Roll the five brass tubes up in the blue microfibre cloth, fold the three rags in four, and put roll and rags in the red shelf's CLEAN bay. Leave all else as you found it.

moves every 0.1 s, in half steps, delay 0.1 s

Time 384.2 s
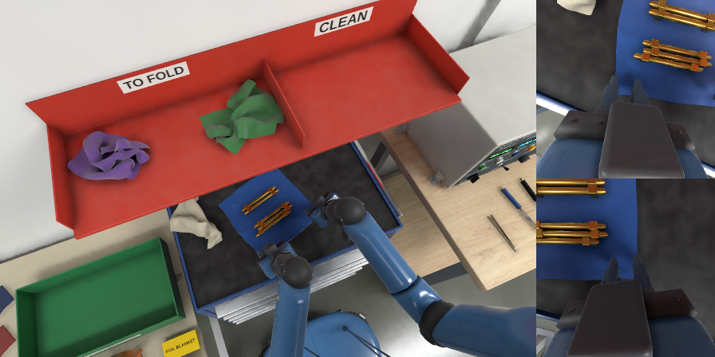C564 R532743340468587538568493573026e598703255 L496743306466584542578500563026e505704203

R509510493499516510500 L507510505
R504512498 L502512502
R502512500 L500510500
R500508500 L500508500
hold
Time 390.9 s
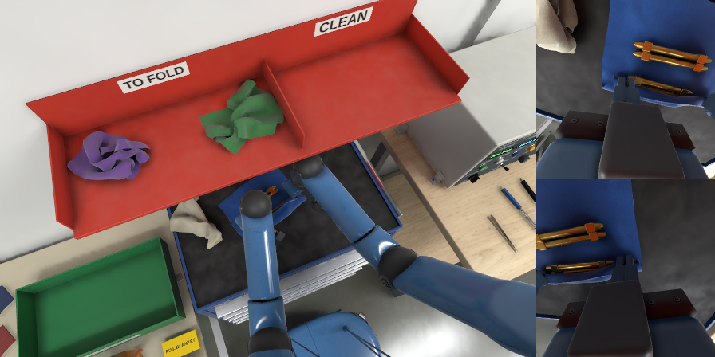C564 R518741352490599512577500563004e575690283 L485741326489599512577501564004e501697240

hold
R500500500500500500523
R500500500
hold
hold
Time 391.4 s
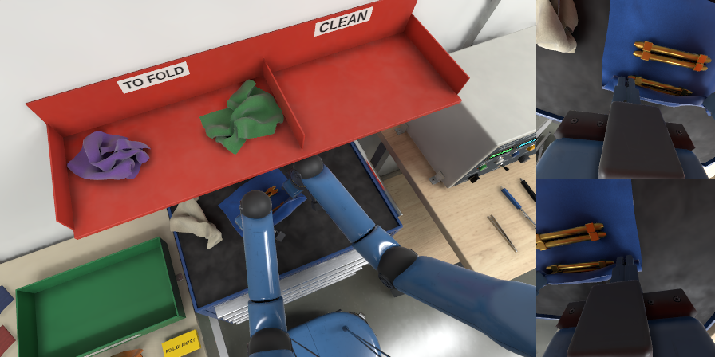C564 R518741352490599512577500563004e575690283 L485741326489599512577501564004e501697240

hold
hold
hold
hold
R500492498504500504500
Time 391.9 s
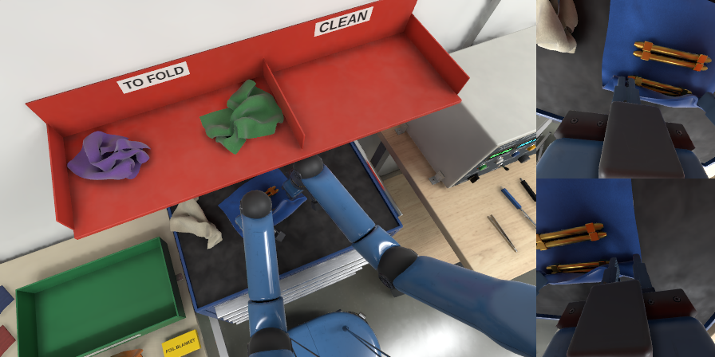C564 R518741352490599512577500563026e575690283 L485741326489599512577501564004e501697240

R500486496507500505500
R501486492509500507500
R505486488509500507500
R511488483507500505500
R514494479504500504500
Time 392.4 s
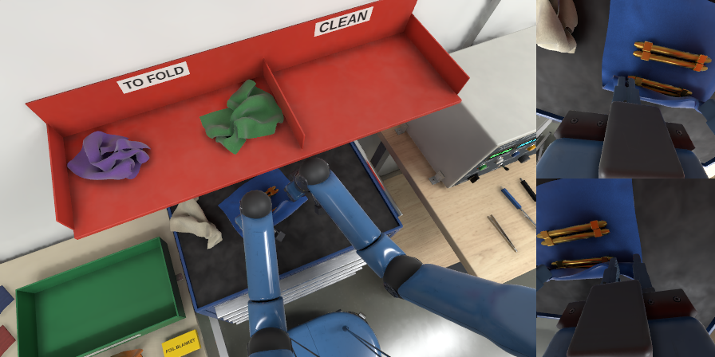C564 R519737350484597519578500563026e578693279 L485741326489599512577501564004e501697240

R516502478
R516506480
R515510483493500495500
R513516485487500489500
R505520493485500487500
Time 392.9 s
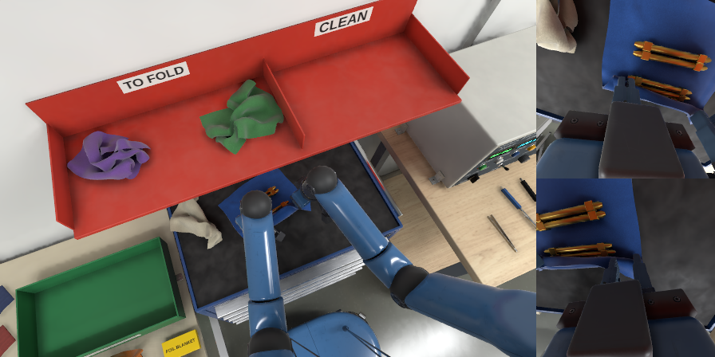C564 R523738345486597517578500563027e582696274 L486741325489599512577501564004e501697240

R500522500485500487500
R493514509489500493500 L500500500500500498500
R487508515496500496500
R485504517498500498500
R483502518498500498500
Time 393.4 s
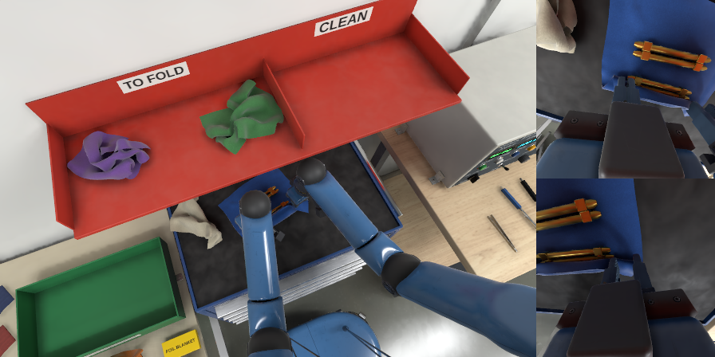C564 R522743347494600508578500563026e577693280 L485741326490599512577500564004e501697240

R487500517
R491500513
R495500507
hold
R500498500
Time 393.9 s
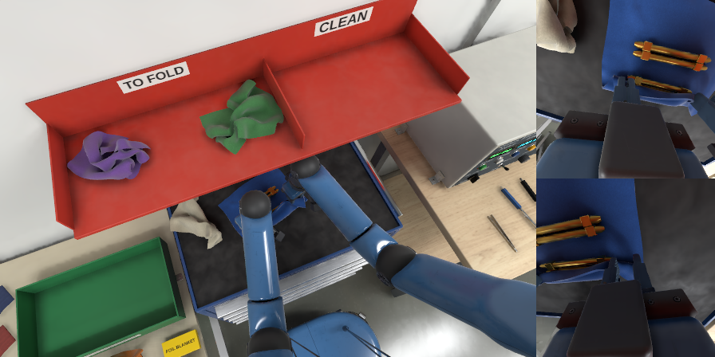C564 R519743350494600507578500563026e573689284 L485741326490599512577500564004e501697240

hold
R500498500500500500490
R505500508500500500490
R509498515502500502490
R516496523504500504490
R520496526504500504500
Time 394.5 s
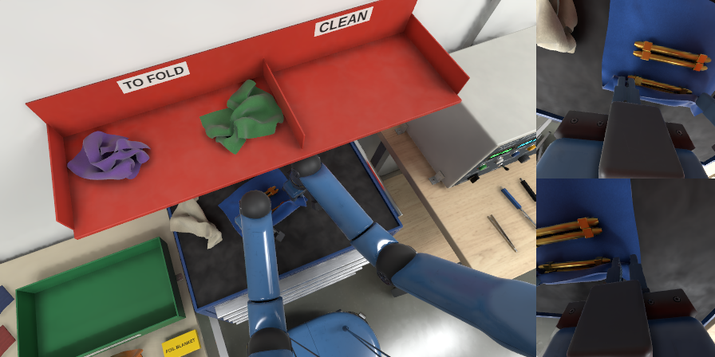C564 R520743352494600507577500563016e574689285 L485741326490599512577500564004e501697240

R524498524504500504500
R528498522
R530498517502500500500
R531498515
R527500512
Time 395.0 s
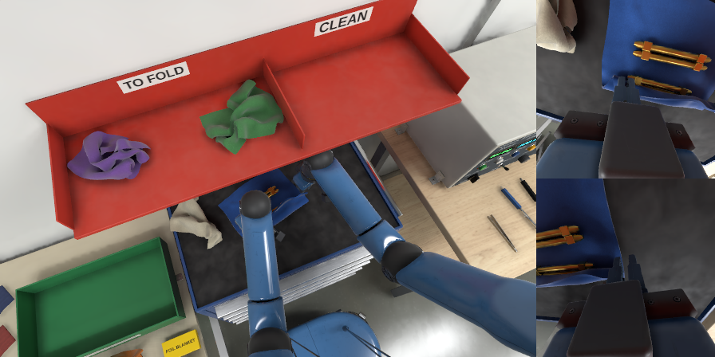C564 R527742358491599510578500563013e577690286 L486741326490599512577500564004e501697240

R519500508
R510500505
R504500502500500500504
hold
hold
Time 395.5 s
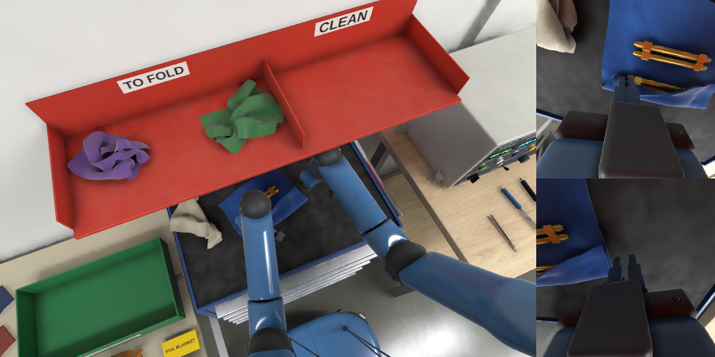C564 R532742360491599511578500563013e579690287 L486741326490599512577500564004e501697240

hold
R500498500500500500497
hold
hold
R500500498500500500507
hold
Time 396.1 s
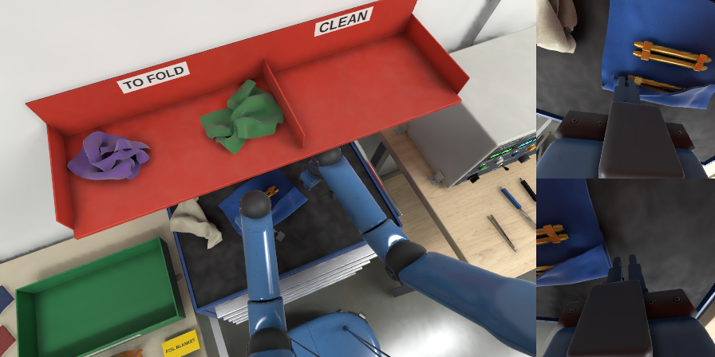C564 R532742360491599511578500563014e579690287 L486741326490599512577500564004e501697240

hold
R493496491500496500500
R488494481500490500500
R482494474500488500500
R475496468500488500500
R473498466500490498500
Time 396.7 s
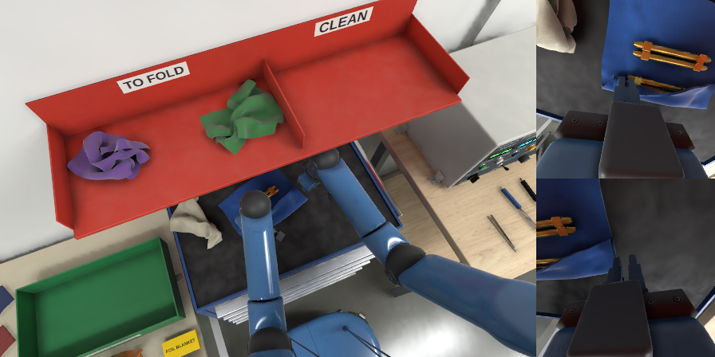C564 R529741357491599510574500568014e579691285 L486741326490599512577500564004e501697240

R469500469498492498500
R467502471
R467502471498496498500
R474502476498496498500
R480500484
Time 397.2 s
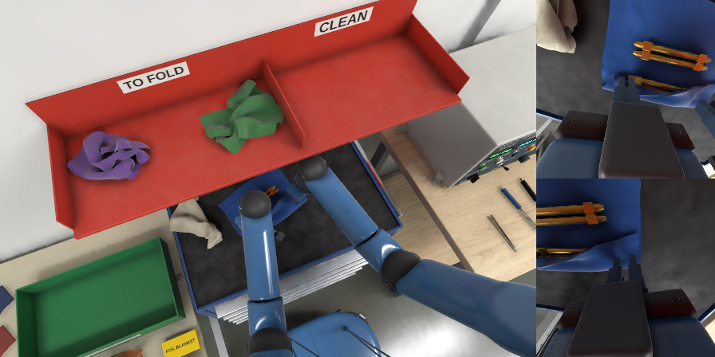C564 R521742348492599508569500573014e576692282 L485741326490599512577500564004e501697240

R489500489
R498500496
hold
hold
L500500500500500500520
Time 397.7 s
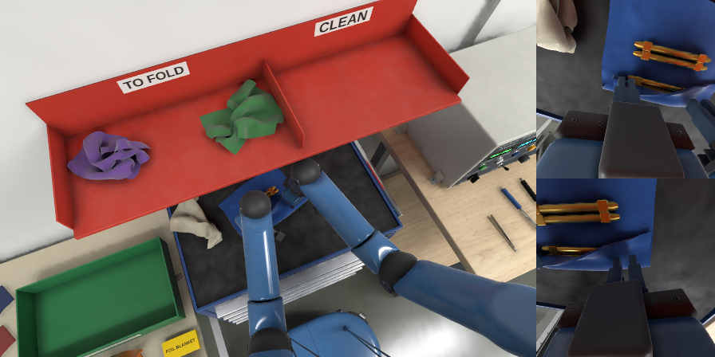C564 R518742346492599508568500573014e575691281 L485741326490599512577500564004e501697240

hold
hold
hold
hold
hold
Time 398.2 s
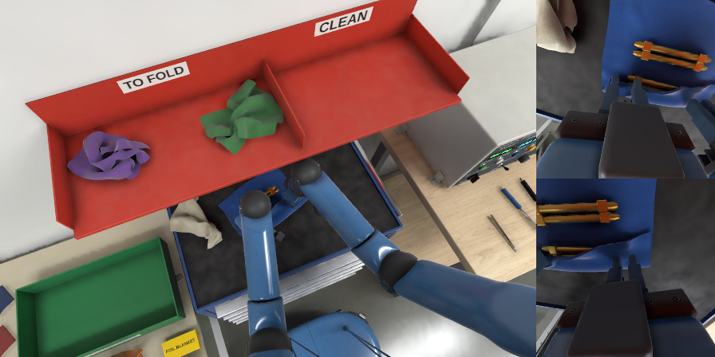C564 R518742346492599508568500573014e575691281 L485741326490599512577500564024e501697240

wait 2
L492498501
L482498502500502500500
L474500500
L470500497502500502500
L469498491502500504500
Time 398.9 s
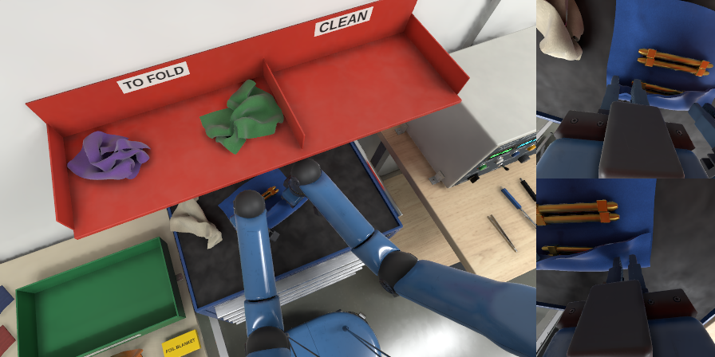C564 R518742346492599508568500573014e575691281 L481741326490599512578500563024e500697241

L471498485502500504500
L472498482504500502500
L472500478504500502500
L474500476
L476500478500500502500
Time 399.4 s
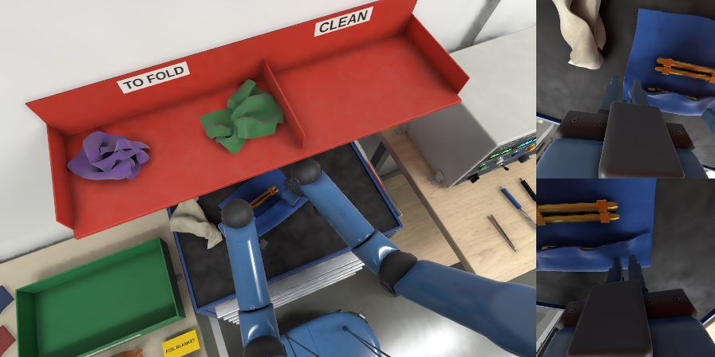C564 R518742346492599508568500573014e575691281 L473740321488598516578500563024e498698236

L480500482500500502500
L485498485
L491498493
L498500498
hold
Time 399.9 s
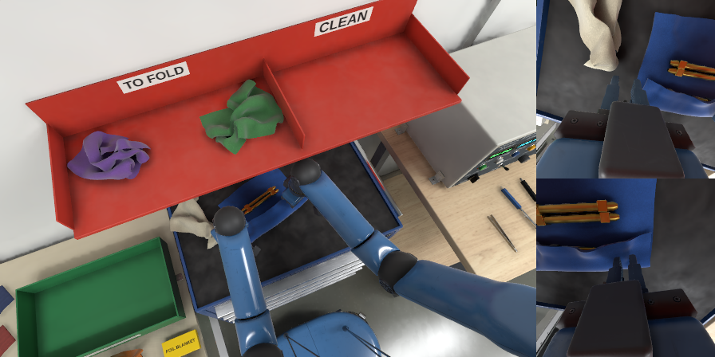C564 R518742346492599508568500573014e575691281 L469740317487598516578500563024e497699233

hold
R496498502500492498526
R492498503502482498500
R490498505504474498500
R489496507504470498500
R485494507504468498500
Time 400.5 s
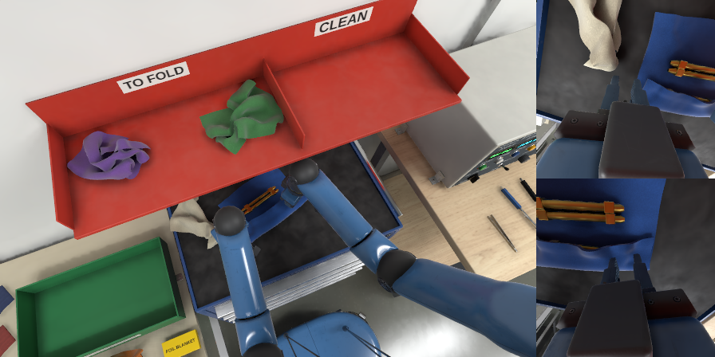C564 R517742346492599508559498581035e574691282 L469740317487598516578500563024e497699233

R484496505504468496500
R484498505504468496500
R485496507504466498500
R484496505502466498500
R480498504502468496500
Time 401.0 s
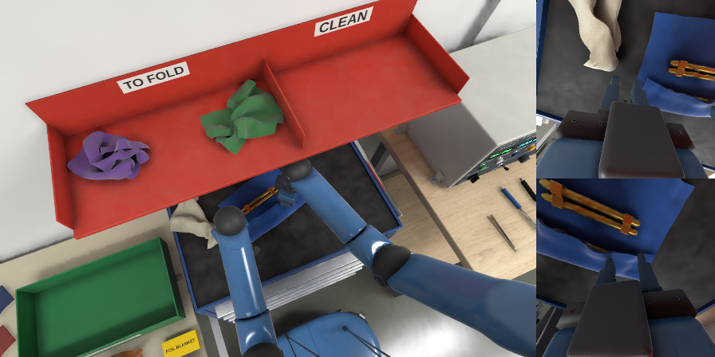C564 R512741349493599509530493595040e570688284 L469740317487598516578500563024e497699233

R476500502500468496500
R474500500500468496500
R472500501500468496500
R472502501498468496500
R472500501498468496500
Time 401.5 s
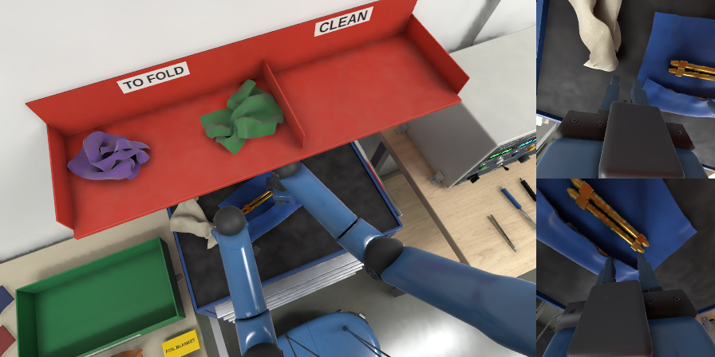C564 R506741349494600507499493600040e565683288 L469740317487598516578500563024e497699233

R472500499498468496500
R474500498498468496500
R474500498500468496500
R472502499500468496500
R474504498498468496500
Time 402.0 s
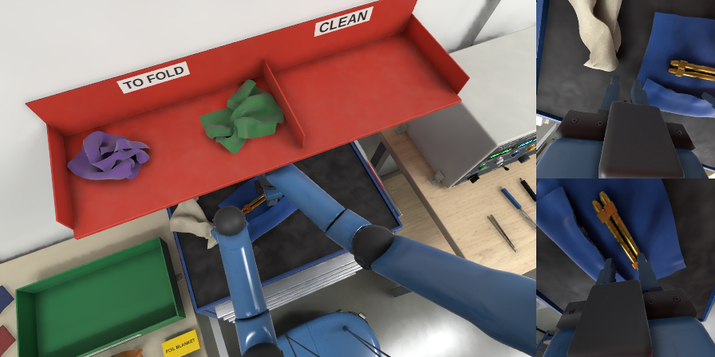C564 R498741349497600504468496595040e557675292 L469740317487598516578500563024e497699233

R476504498498468496500
R478506496498468496500
R482504496498474498500
R488502497498482498500
R494502499500490498500
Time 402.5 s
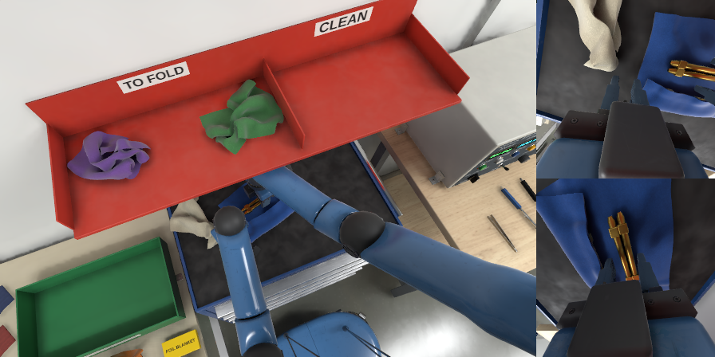C564 R491743348500600501441499581040e549665296 L469740317487598516578500563024e497699233

R498500500500496500500
hold
hold
R502504500
R500510500
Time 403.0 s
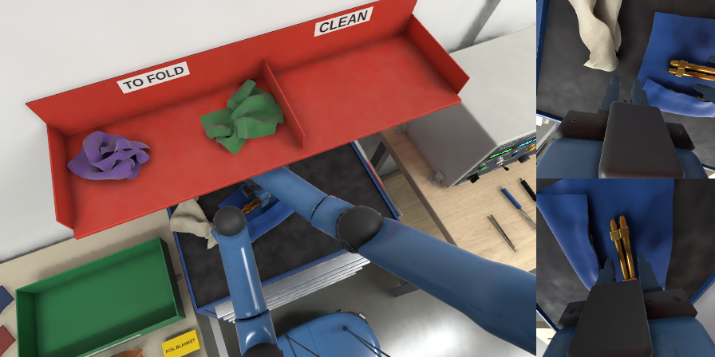C564 R490743348501600500438500578040e547661297 L469740317487598516578500563024e497699233

R500512500500502502500
R500510498
R500512500
R500510500
hold
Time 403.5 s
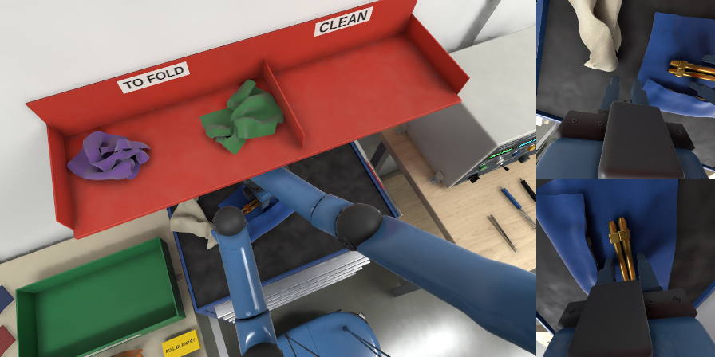C564 R491747348500600500438500579040e546659298 L469740317487598516578500563024e497699233

hold
hold
hold
R500500500500500500460
hold
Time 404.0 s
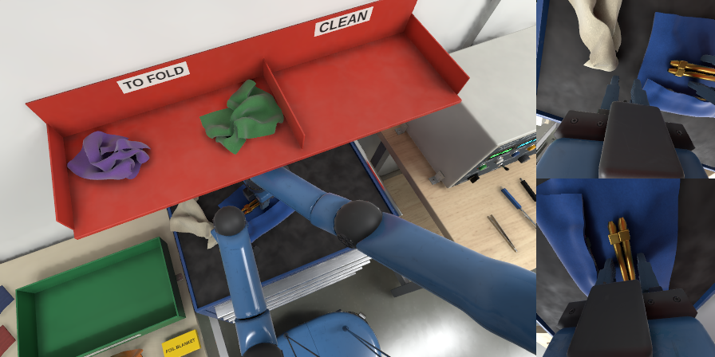C564 R491747348500600500438500579040e546658299 L469740317487598516578500563024e497699233

hold
hold
hold
hold
hold
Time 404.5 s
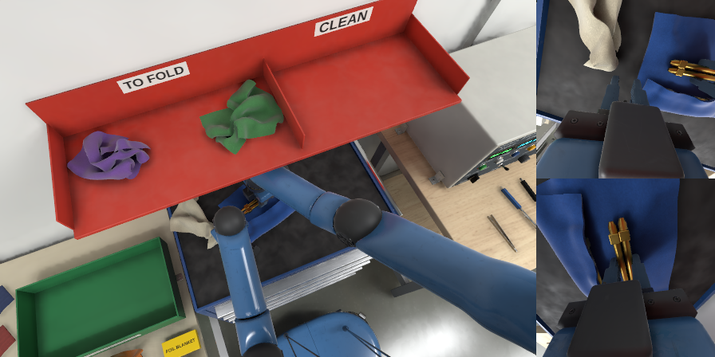C564 R491747348500600500438500579024e545657299 L469740317487598516578500563024e497699233

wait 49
R502496498
R502490496
R503484494
R505480491
R507482489502500502500
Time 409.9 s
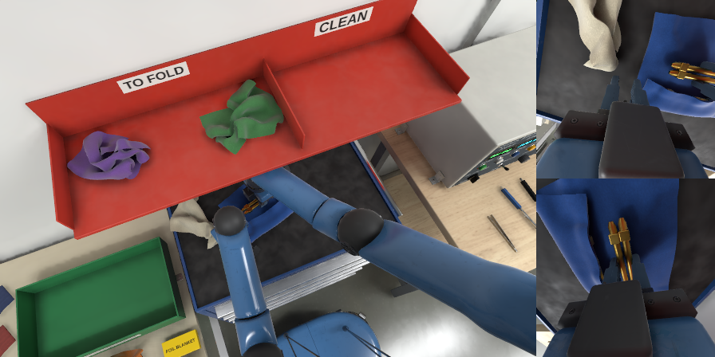C564 R491745347500600500438500579024e548663296 L469740317487598516578500563024e497699233

R511482487504500504500
R515484483507500505500
R516486478507500505500
R518492474502500502500
R522496472498500498500
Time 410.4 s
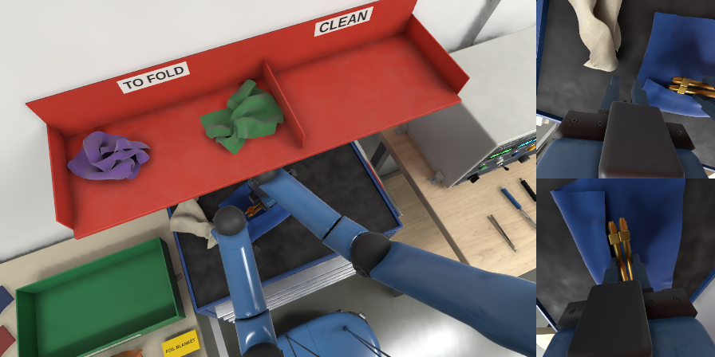C564 R495741343496600505438493579024e557678288 L469740317487598516578500563024e497699233

R521498470496500496500
R519500470496500496500
R518502474496500496500
R514506481496500496500
R509508487496500496500
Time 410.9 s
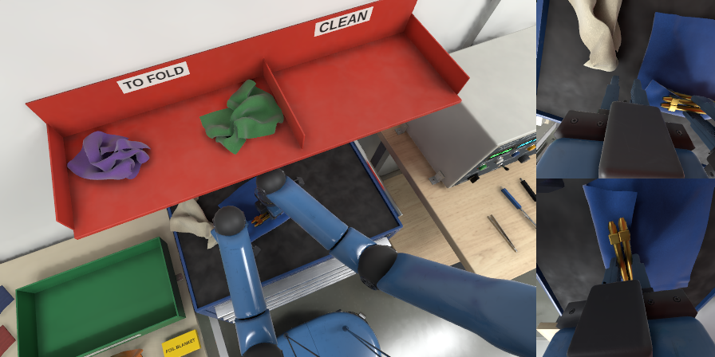C564 R500741335499600502438498579024e562684283 L469740317487598516578500563024e497699233

R505510491
R502506498
R500504500
R500502500
hold
